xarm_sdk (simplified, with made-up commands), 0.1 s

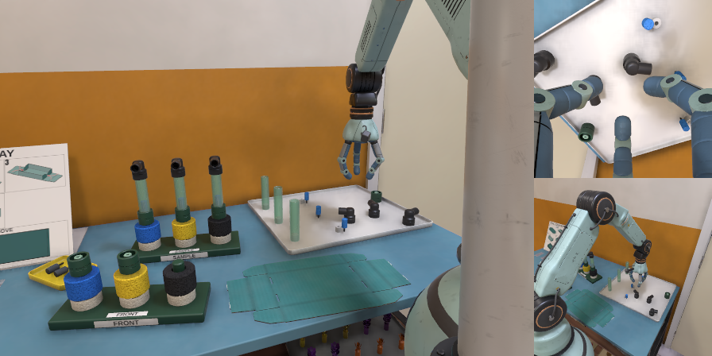R 458 -226 157, 0 1 -100, 94 35 0, 44, tips 0 -30 147, 27 15 146, -26 15 147. Base. Camera -154 449 406, 82 -50 -28, -53 -85 -3
arm.set_servo_cartesian([458.0, -226.3, 156.7, 179.8, -0.3, 110.3])
arm.set_gripper_position(265)
arm.move_thumb(0.0, -30.2, 146.9)
arm.move_index(26.5, 15.2, 146.5)
arm.move_middle(-25.8, 14.7, 146.6)
base.move(0.0, 0.0, 0.0)

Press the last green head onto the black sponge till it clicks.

arm.set_servo_cartesian([476.3, -276.7, 147.4, 180.1, 0.4, 109.4])
arm.set_gripper_position(266)
arm.move_thumb(0.0, -30.9, 147.0)
arm.move_index(26.2, 15.7, 146.6)
arm.move_middle(-26.1, 14.8, 146.7)
base.move(0.0, -0.1, 0.0)
